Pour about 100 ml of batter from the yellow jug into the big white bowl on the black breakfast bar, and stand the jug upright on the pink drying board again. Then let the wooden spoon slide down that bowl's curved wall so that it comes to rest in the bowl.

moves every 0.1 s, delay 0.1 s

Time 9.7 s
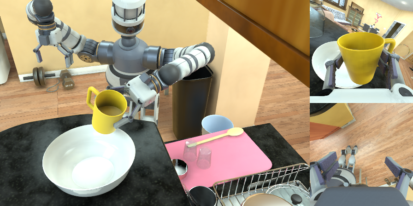C537 R400647512500600500403500523120e372616568 L465635414422519440439456566083e546633505

L459504488505500506500e456503492
L468505491503500504500e464505494
L474502493e470505496
L483501495500499501500e480505496
L490503495
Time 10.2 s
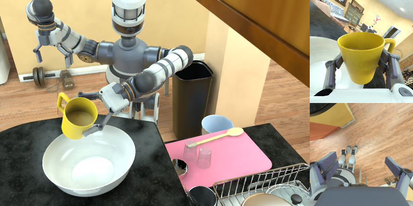C537 R400647512500600500403500523120e372617568 L446637409420517442444445562083e526634500

hold
hold
hold
hold
hold
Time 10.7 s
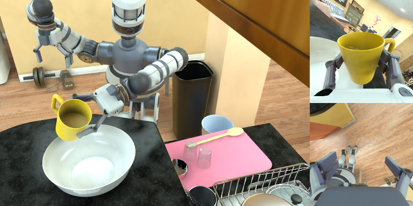C537 R400647512500600500403500523120e372617567 L443638408421517442443445561083e523635500

hold
hold
hold
L500500500504500503500
L500501501508500507500
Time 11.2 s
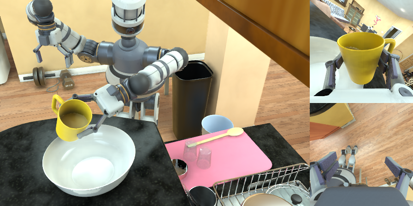C537 R400647512500600500403500523120e372617567 L443638408421517442443445561083e523635499

L499502501512500511500
L500503500514500513500
L500505499515500514500e501505497
L501505499514500514500e502505498
L501505500512500512500e502504497
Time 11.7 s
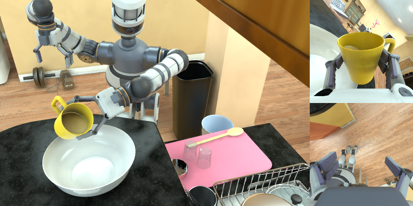C537 R400647512500600500403500523120e372617567 L443639408418514445454426549083e523638498

L501505500510500510500
L501506499509500508500
L501502499508500508500
L502500499508500507500
L501501499507500507500
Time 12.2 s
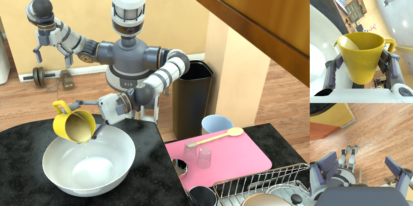C537 R400647512500600500403500523120e372617567 L443642407416510447468412535083e524640497

L501500499506500506500
L501500499504500504500
L501499500503500503500
L500499500502500502500
L500499500
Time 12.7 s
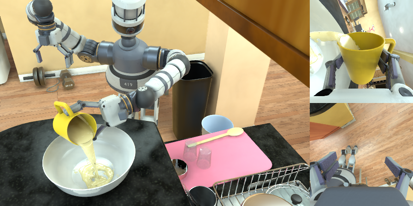C537 R400647512500600500403500523120e372617567 L444642407415508448476407526083e525641497

hold
hold
hold
hold
hold
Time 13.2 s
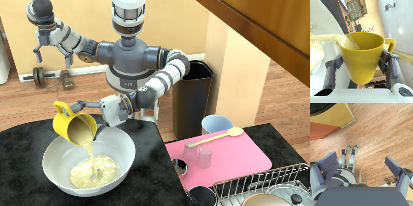C537 R400647512500600500403500523120e372617567 L444642407415507448476406525083e525641497

hold
hold
L500500501498500498500
L499500501495500496500
L498498502491500492500
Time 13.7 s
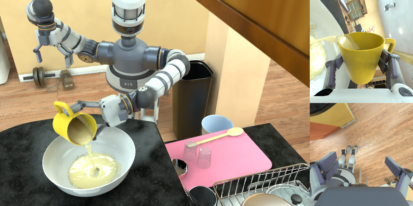C537 R400647512500600500403500523120e372617567 L444642407415507448476407526083e525641497

L498495502488500489500
L498493502486500487500
L499493502485500486500
L499493502485500486500
L500493501485500486500
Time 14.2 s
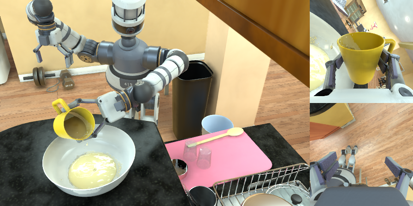C537 R400647512500600500403500523120e372617567 L443640408417512446460419544083e523638498

L502493500485500486500
L504493500484500486500
L505494500484500485500
L506495500485500486500
L508495499485500486500
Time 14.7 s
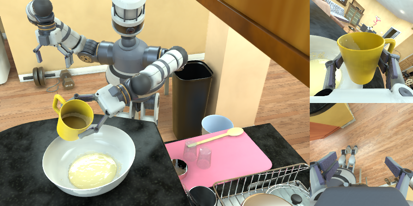C537 R400647512500600500403500523120e372617567 L444637408420517442443445562083e522634500

L510496499485500486500
L512496499485500486500
L513497499485500486500
L514496498485500486500
L513498498486500487500
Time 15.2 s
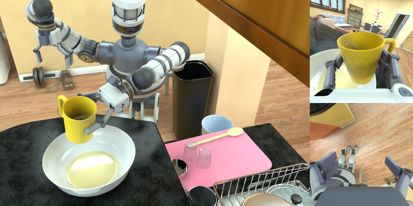C537 R400647512500600500403500523120e372617567 L449635407425520437434478571083e525630502

L511498499490500490500
L508498500493500494500
L504499500497500497500
hold
hold
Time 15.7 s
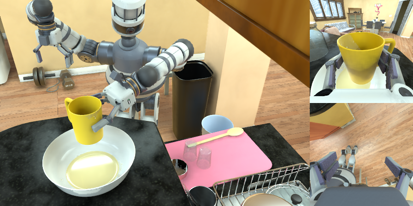C537 R400647512500600500403500523120e372617567 L454635407428521434432500573083e528629504

hold
L503499501
L506499503
L514498504
L521498506
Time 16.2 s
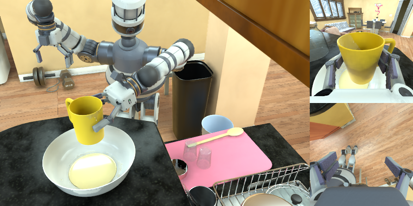C537 R400647512500600500403500523120e372617567 L455635407428521433432500573083e529628504

L530499508
L536501510500500500500
L544502512
L550503514
L554505515500499500500
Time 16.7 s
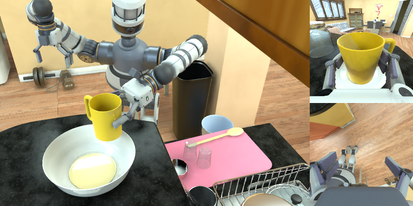C537 R400647512500600500403500523120e372617567 L469635411429521433432500573083e544626508

L556507516
L557509516
L556509516
L556511515
L556512515
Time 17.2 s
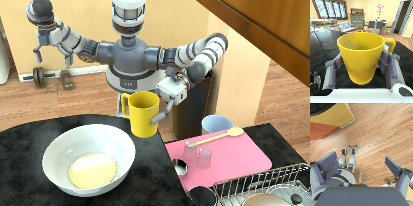C537 R400647512500600500403500523120e372617567 L496638418429520432431500572083e565629518

L556514515e535521523
L555515515501499500500e536531521
L555517514e535540519
L555517514500499500500e531543518
L555520514e526543518
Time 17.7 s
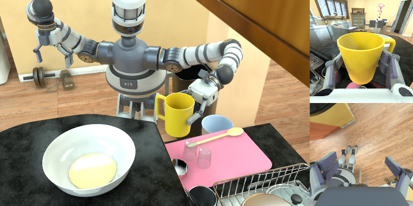C537 R400647512500600500403500523120e372617567 L522645426430521432430500572083e583641529

L554521515e521542516
L553521515e518541516
L553523514501499500500e514537515
L553525513e510531516
L551528513
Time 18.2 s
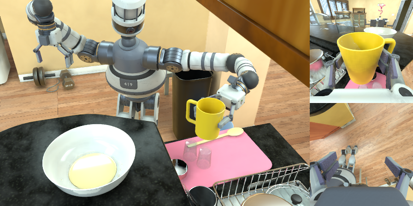C537 R400647512500600500403500523120e372617567 L548655433430520431430500571083e593661537

L550529514500499500500
L549531514e504516512
L547535513e504511510
L545538512e503506507
L541542510501499499500e502505504
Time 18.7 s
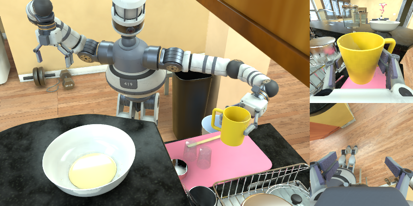C537 R400647512500600500403500523120e372616568 L572669439431520430429500570083e596671543

L535542509e500502500
L527540507
L520538505500499500500
L513534502
L508527501
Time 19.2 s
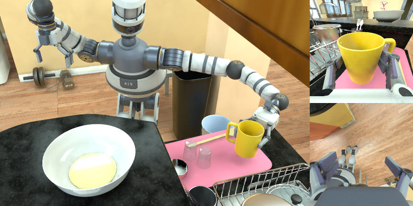C537 R400647512500600500403500523120e372616568 L587688443432520430429500570083e595672543

L503518501
L501511501
L500505500
L500502499500500500536
hold
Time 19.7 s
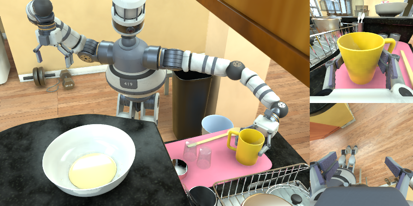C537 R400647512500600500403500523120e372617568 L589697444432520430428500570083e595671541

hold
hold
hold
hold
hold
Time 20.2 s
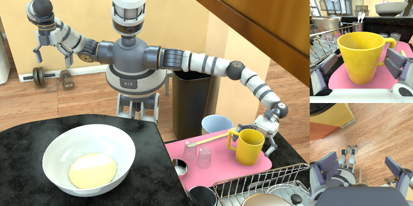C537 R400647512500600500403500523120e372617567 L589697443432521430428500570120e595671541

hold
L503498503
L506495507
L510488512
L510479516
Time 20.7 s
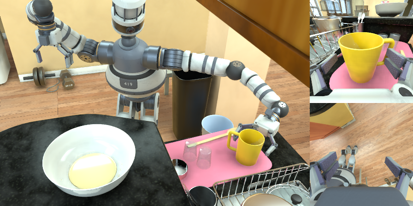C537 R400647512500600500403500523120e372617567 L590697445432521430428500569120e595672542

L504467519501501499500
L494458520503501496500
L478460518508502487500
L466470515512503479460
L459483512515504474460
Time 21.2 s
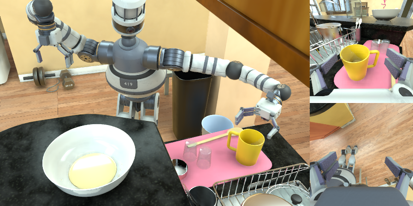C537 R400647512500600500403500523120e372617567 L590682453433528431429501570120e597676551

L457495510517505472460
L456504508518506472500
L456511507519507472460
L456516507520508473460
L456521507520508473467
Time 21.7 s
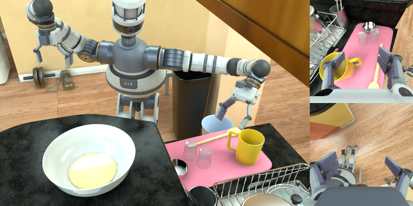C537 R400647512500600500403500523120e372616567 L570679458452572450438512577079e596670547

L457526507520509474500
L459529507520509476500
L465530506519508479500
L472529505517507482500e477487463
L480527504514506486500e478494471
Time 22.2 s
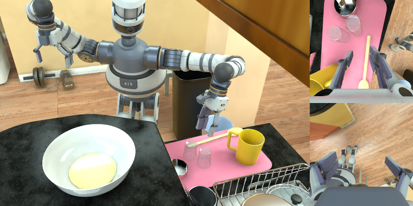C537 R400647512500600500403500523120e372616568 L550692461483597482453508588046e588658528

L487524503511505490500
L493516501507503494500
L497512501504502496500
L499506500502501498500
hold
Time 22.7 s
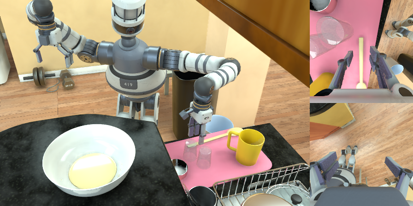C537 R400647512500600500403500523120e372617567 L544702462500600499461500592046e581656518

hold
hold
L499502500
L499505499
L499510499
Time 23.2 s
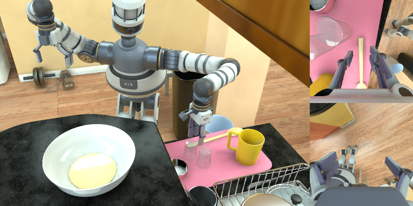C537 R400647512500600500403500523120e372617567 L544702462500600500461500592046e580656518

L500513499
L500513500
L500509500
L500505500
hold
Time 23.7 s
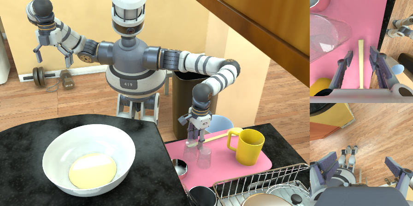C537 R400647512500600500403500523120e372617567 L543708462500600500461500592046e581658518

hold
L500500500500500500460
L500500500500500500460
L500500500500500500460
hold
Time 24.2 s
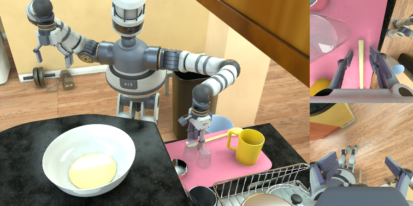C537 R400647512500600500403500523120e372617567 L543708462500600500461500592046e581658518

hold
L500500500500500500460
L500500500500500500476
hold
hold
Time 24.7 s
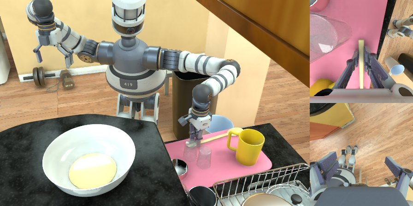C537 R400647512500600500403500523120e372617567 L543708462500600500461500592013e581658518

hold
hold
hold
L500496500
L499490500
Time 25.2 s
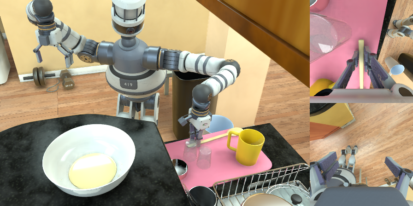C537 R400647512500600500403500523120e372617567 L543708462500600500461500592013e581658518

L497481500499500499500
L495473500498501498500
L491466500496505499500
L487461500493511501500
L480456499490516502500e496488499
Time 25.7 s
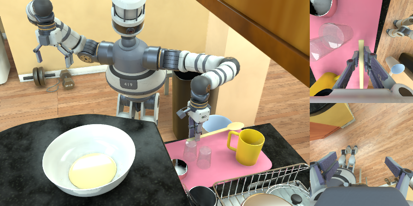C537 R400647512500600500403500523120e372617567 L542698462501600497463503593013e580654518

L475453497489519501500e493487497
L469452496488519500500
L466453495488519500500
L463454494489519501500
L461454492489520502500
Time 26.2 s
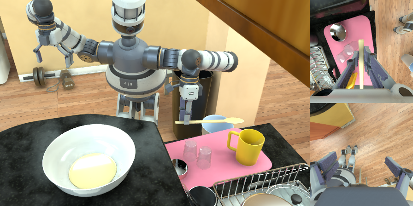C537 R400647512500600500403500523120e372616567 L529676461496598479491520597013e576646516

L459456491490520503500
L457458490490519504500e476482490
L455461489490519505500e475486489
L454462488491519506500e474487490
L452464487491519508500e473488490
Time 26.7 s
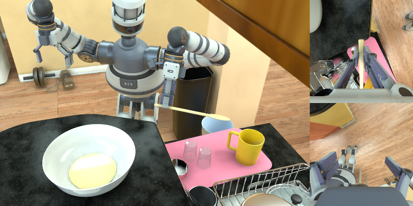C537 R400647512500600500403500523120e372617567 L509655457483593467521536591013e564637512

L451466486491518510500e473490490
L449470485491518511500e472494489
L448472484491517512500e471495489
L446476482491517513500e470500488
L445480481491516513500
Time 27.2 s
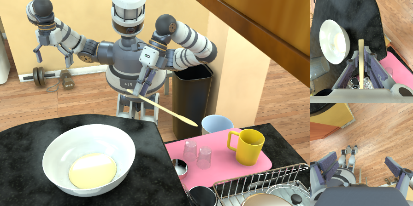C537 R400647512500600500403500523120e372617567 L485639450459584464540552575013e550632507

L445488478491514513500
L445494478490512513500
L449503478490510512500
L455510479491508510500
L465516482493506507500
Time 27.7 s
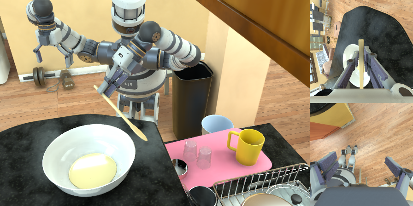C537 R400647512500600500403500523120e372617567 L459634441435568466544570556013e534634501

L474517486495504504500
Re500500499 L484514491496502502500e493513493
L490511494
L496506497499500501500
L499503498
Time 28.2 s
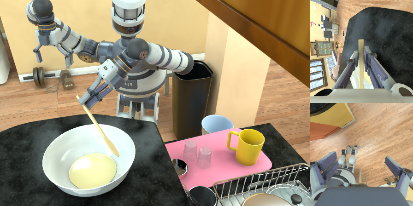C537 R400647512500600500403500523120e372617567 L447640435428561466543577547013e528640497

hold
hold
L501502500
L501504500
L503509500
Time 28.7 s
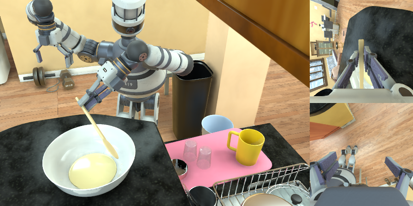C537 R400647512500600500403500523120e372617567 L447641435428560466542577547013e528640497

L504513500
L507517499
L509518499
L510516500
L509513500
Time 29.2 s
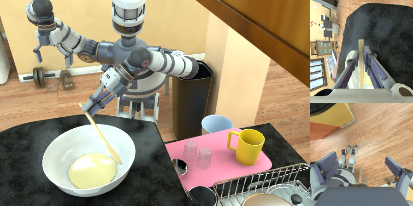C537 R400647512500600500403500523120e372617567 L449647435428560466542577547013e534644496

L507508500
L505505499
hold
L501501500
hold
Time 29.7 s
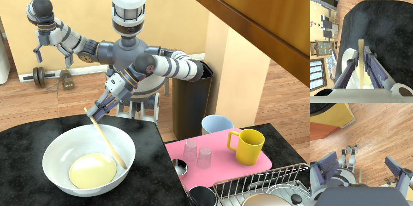C537 R400647512500600500403500523120e372617567 L452651435428560466543577547013e538646496

hold
L500500500500500500540
L500500500500499500540
L500500500500499500540
L501500500500500500540
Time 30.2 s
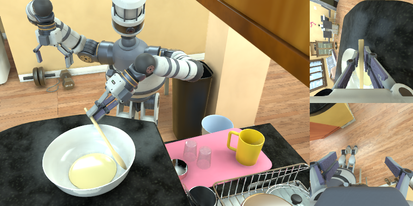C537 R400647512500600500403500523120e372617567 L452652435428560466543577547013e538646496

L501500500500500500540
L500500500500500500536
hold
hold
hold
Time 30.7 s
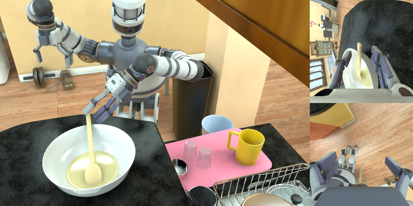C537 R400647512500600500403500523120e372617567 L452651435428560466542577547060e538646496

hold
hold
hold
hold
L503498501
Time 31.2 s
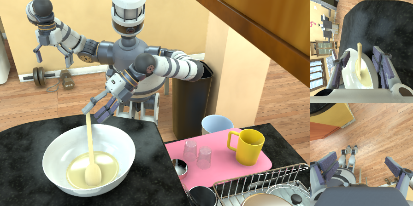C537 R400647512500600500403500523120e372617567 L452651435428560466542577547062e538646496

L505495503
L509489507
L511483512
L511475517e510492506
L509471521
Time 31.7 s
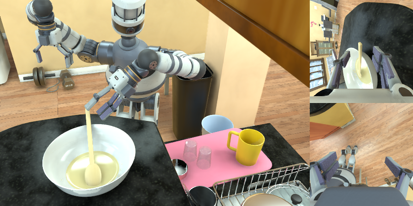C537 R400647512500600500403500523120e372617567 L455648437428560466542578547062e541644497

L506472520
L504476518
L502483513
L501489508
L500496504
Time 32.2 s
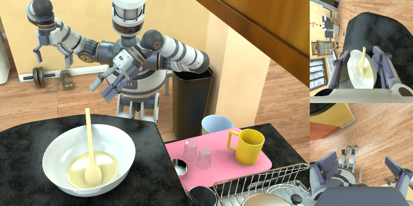C537 R400647512500600500403500523120e372617567 L458636446428560466542578547062e544639500

hold
hold
hold
hold
hold
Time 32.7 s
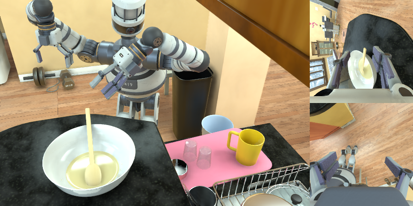C537 R400647512500600500403500523120e372617567 L458635447428560466542577547062e544638501

hold
hold
hold
hold
hold
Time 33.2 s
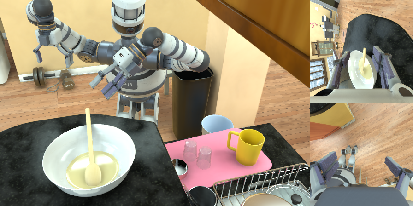C537 R400647512500600500403500523120e372617567 L458635447428560466542577547062e544638501

hold
hold
hold
hold
hold
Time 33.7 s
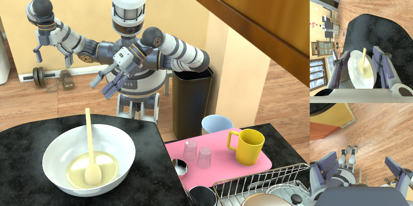C537 R400647512500600500403500523120e372617567 L458635447428560466542577547062e544638501

done
